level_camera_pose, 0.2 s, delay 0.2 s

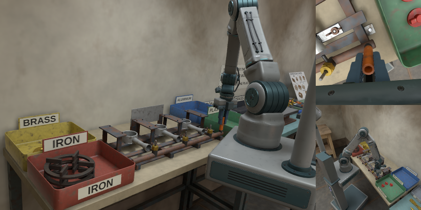R 363 403 1279, 0 100 1, 92 0 39, 16. Base. Camera 470, 2 26 97, 100 -9 0
R591601570500600501592500539016 B500500500

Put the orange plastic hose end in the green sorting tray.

R591590570500600501593499536000
